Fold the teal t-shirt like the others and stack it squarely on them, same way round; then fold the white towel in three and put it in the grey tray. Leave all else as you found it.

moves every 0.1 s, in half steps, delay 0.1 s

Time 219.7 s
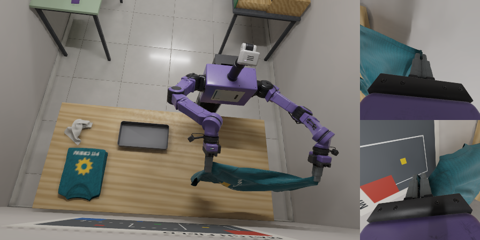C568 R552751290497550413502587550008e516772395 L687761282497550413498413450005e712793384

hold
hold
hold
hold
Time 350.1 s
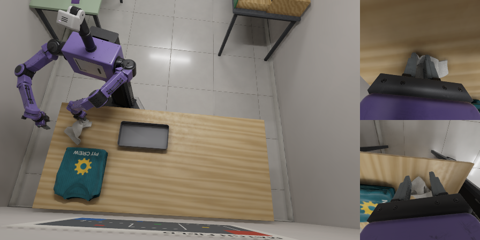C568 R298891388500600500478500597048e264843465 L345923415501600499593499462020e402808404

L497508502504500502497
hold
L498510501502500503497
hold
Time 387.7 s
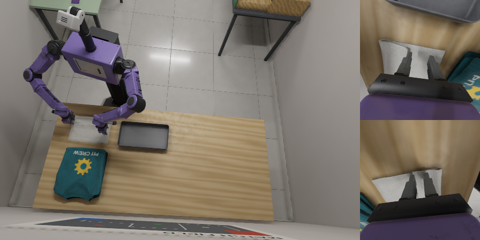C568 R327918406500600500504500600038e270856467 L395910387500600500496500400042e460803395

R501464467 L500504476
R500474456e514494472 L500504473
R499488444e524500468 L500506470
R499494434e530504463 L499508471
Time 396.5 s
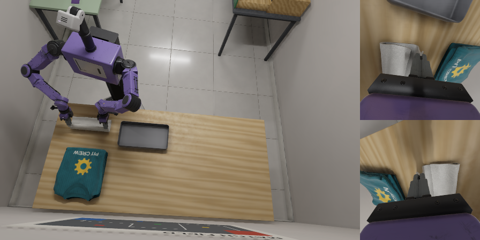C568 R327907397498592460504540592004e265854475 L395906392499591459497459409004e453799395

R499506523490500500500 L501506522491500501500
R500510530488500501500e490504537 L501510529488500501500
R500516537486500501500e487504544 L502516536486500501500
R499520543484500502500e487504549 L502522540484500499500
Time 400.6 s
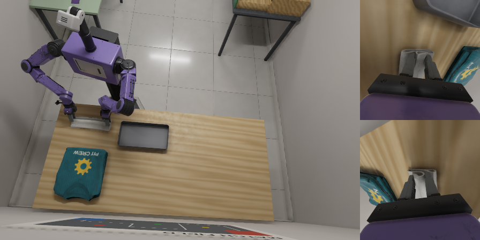C568 R327916410498589453504547588028e262855486 L396917404499589455497455411028e443809392

R500502517534500500500e511504475 L498500514534500500500
R500500520536500498500 L500498520533500501500
R500498524537500500500 L499496526533500501500
R502498526539500499500 L501494532533500501500
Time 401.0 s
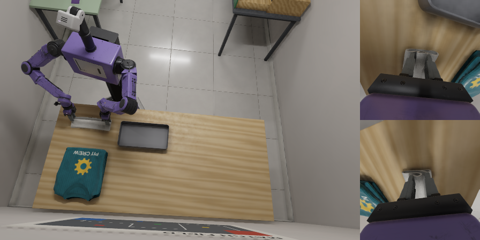C568 R327917413499596472504528596028e264855482 L396917406499597474496474404028e448806393

R502496533537500500500 L500494537534500500500e525490504
R502494536534500500500 L501492542532500499500e522494503
R501494542529500499500 L501492546529500499500
R500492544524500500500 L501492549523500498500
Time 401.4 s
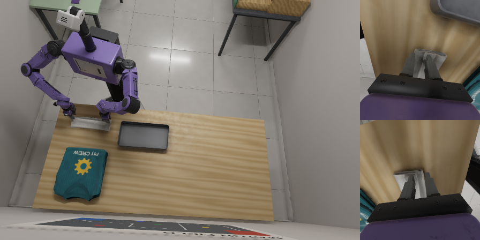C568 R328916418500600491504509600028e265854478 L396916412499600491496491400028e452804393

R501492542e495496506 L503492545516500498500
R501492539 L501492539
R501494529 L501494529
R501496522 L501496522
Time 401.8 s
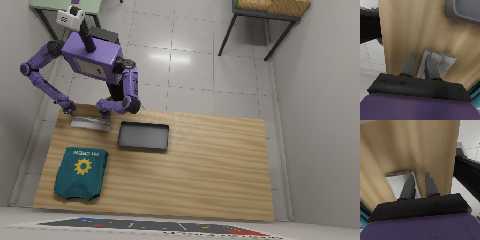C568 R328915424500600500504500600028e264853478 L396915419500600500496500400028e453803394

R501498514 L501498514
hold
hold
hold
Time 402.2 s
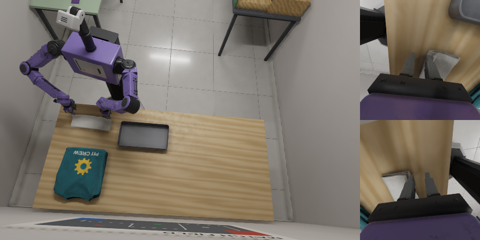C568 R328915426500600500504500600028e263853479 L396915421500600500496500400028e452803393

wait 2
R501492502 L498492501
R501482504 L498482504
R501468504 L498468504
R498460501 L498460501498500501500
R500456483494500499500e496488491 L498456484496500501500e520468510
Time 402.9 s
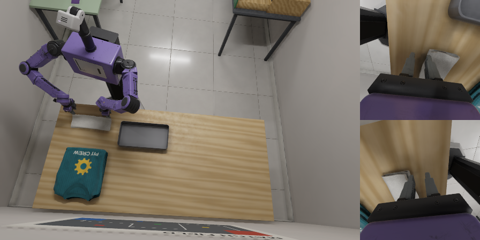C568 R328913427500600500504500600028e263852479 L396913421500600500496500400028e452802394

R498456464492500499500e501494484 L498458464491500501500e521468512
R499466444488500501500e506500478 L498466442488500501500e523474511
R498476430487500499500e512504472 L496476431487500499500e519480509
R498488422488500501500e516506468 L498488422487500499500
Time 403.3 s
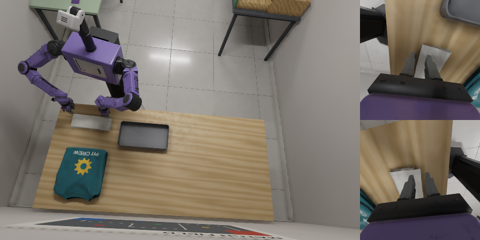C568 R328906423500600496504504600028e262850477 L396906417500600496496496400028e455797395

R498496420487500499500e519510469 L498496420487500499500
R498502422488500501500e520512470 L498502422487500499500
R499508427487500499500e520512473 L499506427488500501500
R498516437488500501500e519514481 L498516437488500501500
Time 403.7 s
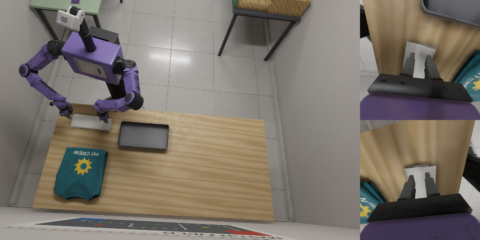C568 R327905412500600491504509600028e265851472 L395905407500600491496491401028e457795396

R498524450488500501500e516516488 L498524450490500500500
R498528464490500500500 L498528464490500500500
R500528476493500500500 L500526476
L499518486
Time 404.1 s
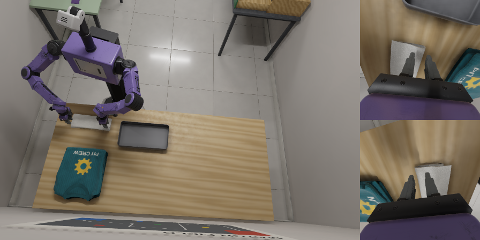C568 R327908402499599485504515599028e268854469 L395908396500599484496484401028e457797396

hold
hold
R500502500
hold
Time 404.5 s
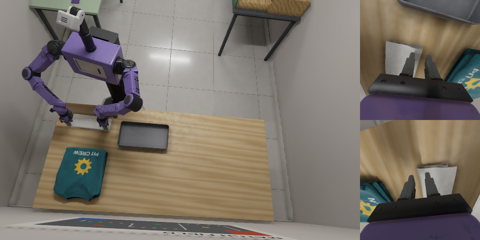C568 R327910400499599483504517598028e268855469 L395910395499598483496483402028e456799395

hold
R499500506503500500530 L499500506503500500530
R502500513506500501500 L499500513
R502500523512500499500 L501500522507500500500
R504502532516500498500 L501502529510500500500
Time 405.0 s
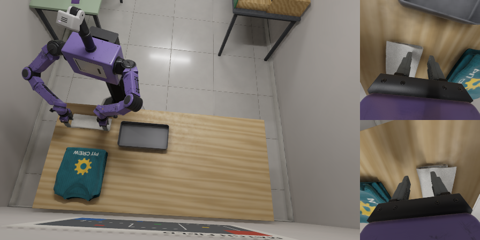C568 R327910401499599484504516599058e268855469 L395910395499599484496484401057e456799395

R503504538522500499500e500498497 L500504534514500499500
R502506540524500500500e504500495 L499506536517500500500
R504508539527500500500 L499508533517500500500
R503510535529500499500 L501510529517500500500
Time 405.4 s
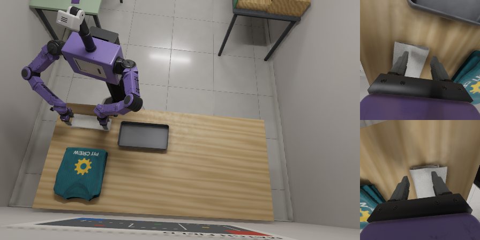C568 R327911405500600492504508600058e268854469 L395911399500599489496489401058e456799395

R502518530532500499500 L500516524514500499500
R502526526532500499500 L501524519512500499500
R501536519526500498500 L499532513
R500538510517500500500e519516491 L499534506504500499500
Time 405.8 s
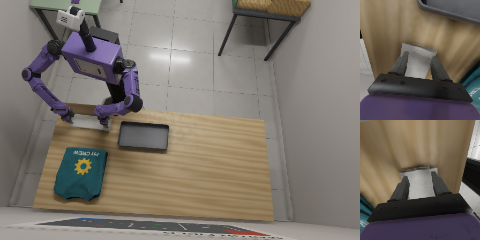C568 R328913411500600509504491599058e269854466 L395913404500600498496498400058e455801395

R498532501 L500528500
R498522494 L500520497
R501512484 L501510492
R501506477500500500500 L502506489e507510500
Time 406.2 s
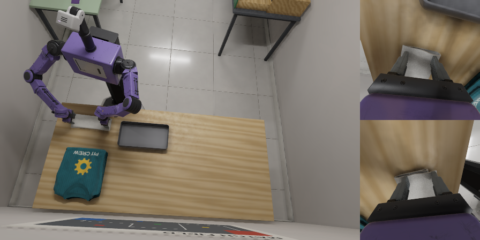C568 R328918412501599517504483598058e272856465 L395918405500600500496500400058e454804394

R500502473 L501502487
R500500476 L499500488
hold
R499500491 L499500496
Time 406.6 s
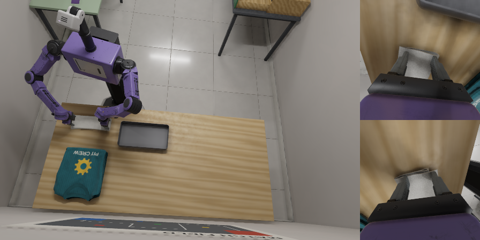C568 R328919408501598517503483598058e274856463 L395918403500600500496500400058e454805394

hold
hold
R500500500
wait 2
R500496500497500500500 L500496500
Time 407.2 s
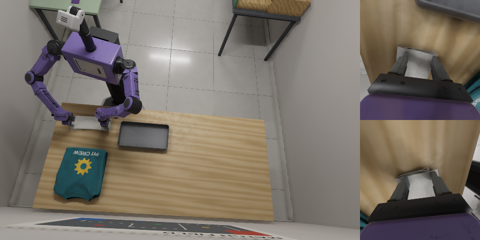C568 R328919407501599517503483598058e274856462 L395918402500600500496500400058e455805394

R500492500494500499500 L500494500
R500488500488500501500 L500492503
R500488497483500500500
R500492493478500501500e488506524 L499498506
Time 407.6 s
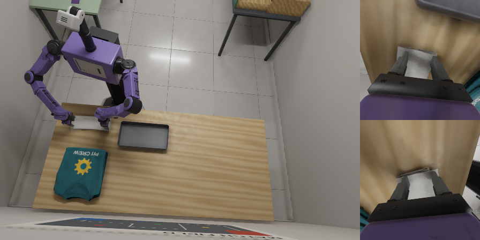C568 R328918407501599514503486599058e273856463 L395918402500600500496500400058e455805394

R499498486476500500500 L500504507
R499506486478500501500 L500510507
R499514491 L501518504
R500520497 L500522503
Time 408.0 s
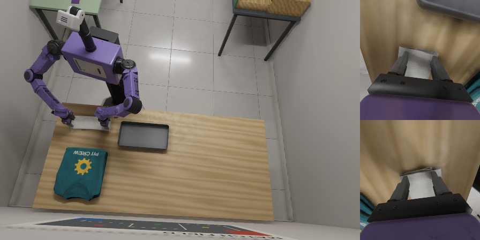C568 R327918406500600502504498600058e271856466 L395918403500600500496500400058e454805394

R500524500 L500524500
R500524500 L500520500
R500522500 L500516500
L501510502
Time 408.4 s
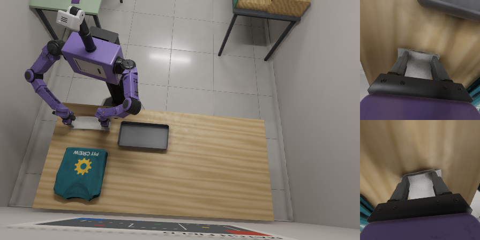C568 R327921405500600500504500600057e272857467 L395921403500600500497500400059e453807393

L501508502
hold
hold
R500506500502500499497 L501506502503500500497
hold
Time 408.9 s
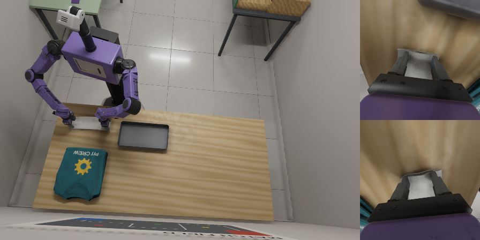C568 R327922405500600500503500600057e272858468 L395922403500600499496499400058e453808393

R500506500500500500497 L500506500500500500497
L502506499500500500497
R500504500501500502497
L503504500502500499497
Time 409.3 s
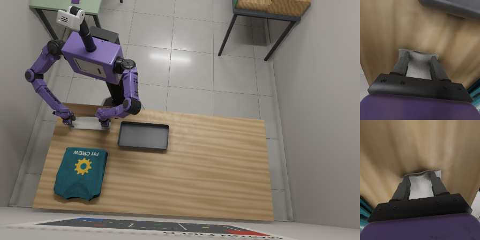C568 R327922405500600500503500600052e272858468 L394922404500600499496499400053e453808393

R499504498503500500497
L500504500502500499497
R500504500500500500497
L500504500500500500497
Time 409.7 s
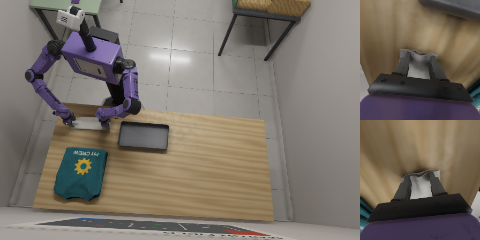C568 R328922405500600500503500600047e272858467 L395922404500600500497500400048e453808393

R500504500500500500497
L502506499500500500497
R500504500500500500497
L502506499502500499497
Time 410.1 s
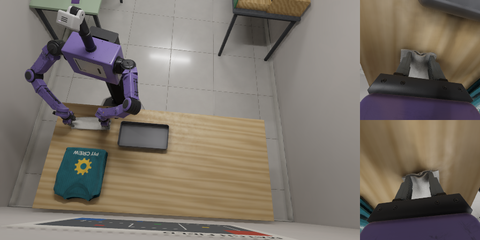C568 R328922405500600500503500600042e272858467 L394922404500600500497500400044e453808393

R500506500500500500497
L503504500502500499497
R499506498502500499497
L502504499500500500497
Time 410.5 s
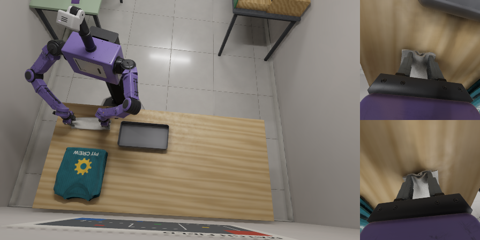C568 R328922405500600499503501600038e272858468 L395922404500600500497500400039e453808393

R499504498501502502497
R499504498501502502500 L500504500500500500497
R500504500501500502497
Re504508505 L500504500500500500497
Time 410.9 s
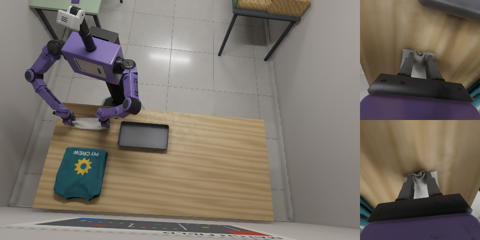C568 R328922405500600500504500600033e272858467 L395922404500600500497500400034e453808393

R498506501500500500497
L502506499500502500497
R498506501500500500497
L502506499502500499497
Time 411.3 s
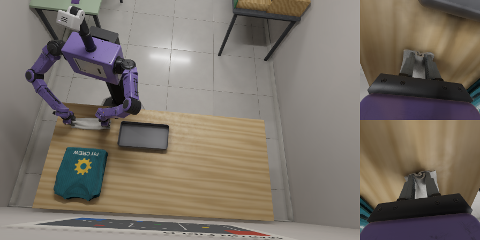C568 R328922405500600499504501600029e272858468 L394922404499600500497500400030e453807393

R499506498503500500497
L500504500500500497497
R499506498503500500497
L503504500500500500497
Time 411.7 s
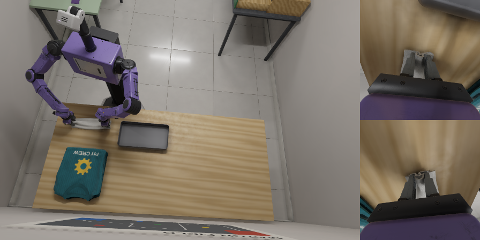C568 R328922405500600500504500600025e272858468 L395922404499600500497500400027e453808393

R498506501500500500497 L503504500500500500500
L503504500500500500497
R498506501500500500497
L502506499502500499497
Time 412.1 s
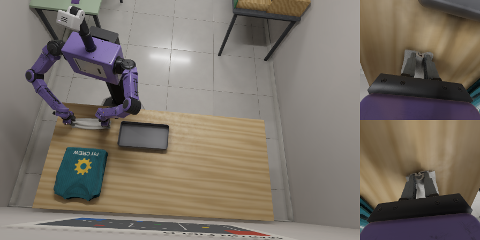C568 R328922405501600500504500600023e272858468 L395922404499600500496500400025e453807393

R498506501501500502497
L502506499502500499497
R498506501501500502497
L503504500500500500497
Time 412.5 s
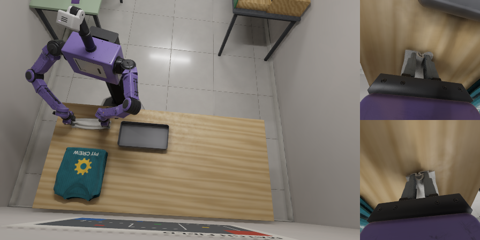C568 R328922405500600499504500600022e272858468 L395922404500600500496500400023e453807393

hold
L501504502500500500497
hold
L500506500500500497497
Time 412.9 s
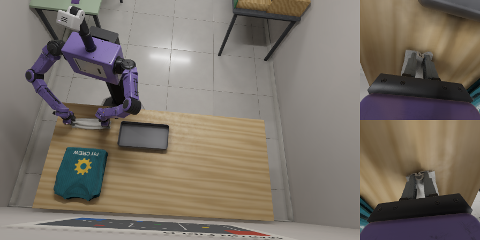C568 R328922405500600499503501600022e272858468 L395922404499600500497500400022e453807393

R498506501501500502497
L502506499502500499497
hold
L503504500500500500497
